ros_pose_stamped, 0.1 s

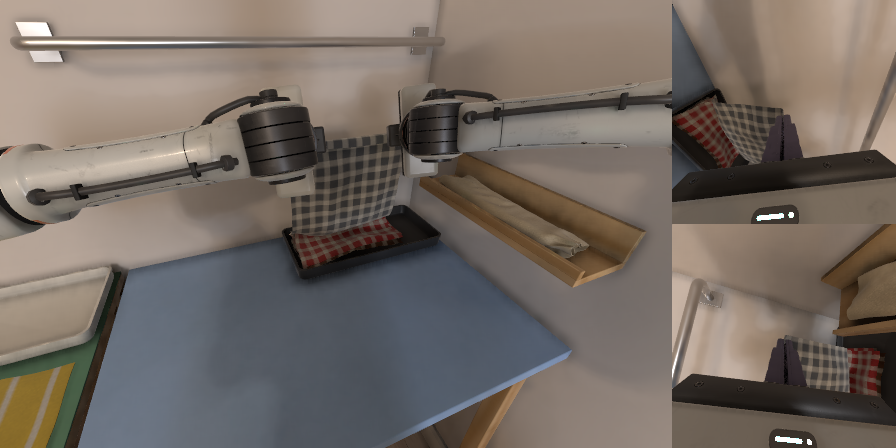R 752 -133 264, 96 -7 -28, -29 -11 -95, 3. L 668 69 269, 95 7 -30, 29 12 95, 2. Base. Head 0 32. Camera 160 0 426, 85 0 -53, 0 -100 0
right_pose: {position: {x: 0.7523, y: -0.1330, z: 0.2636}, orientation: {x: -0.584, y: 0.547, z: -0.465, w: 0.378}}
right_gripper: {position: 0.0026}
left_pose: {position: {x: 0.6685, y: 0.0692, z: 0.2688}, orientation: {x: 0.520, y: 0.617, z: 0.412, w: 0.423}}
left_gripper: {position: 0.0020}
base: {forward: 0.0000, left: 0.0000, turn_left: 0.000}
head: {pan: 0.002, tilt: 0.561}

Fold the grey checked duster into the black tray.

right_pose: {position: {x: 0.7494, y: -0.1350, z: 0.2597}, orientation: {x: -0.588, y: 0.547, z: -0.465, w: 0.374}}
right_gripper: {position: 0.0015}
left_pose: {position: {x: 0.6655, y: 0.0672, z: 0.2639}, orientation: {x: 0.522, y: 0.619, z: 0.410, w: 0.420}}
left_gripper: {position: 0.0000}
base: {forward: -0.0002, left: 0.0000, turn_left: 0.000}
